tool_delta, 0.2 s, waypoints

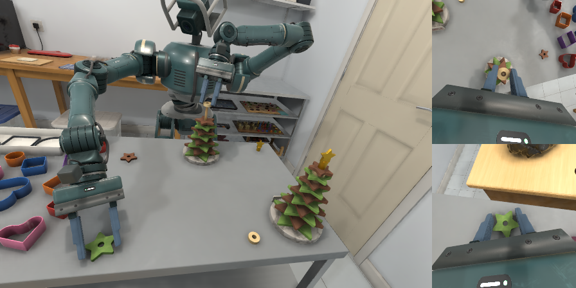R -167 385 230, 37 70 -61, -86 0 -51, 48. L 4 198 606, -13 88 -46, -97 -1 26, 26. Base. Camera 1205, 7 50 86, 99 -15 0

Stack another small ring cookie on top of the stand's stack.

R498499502500500500497 L491500516500500500498 B500500500
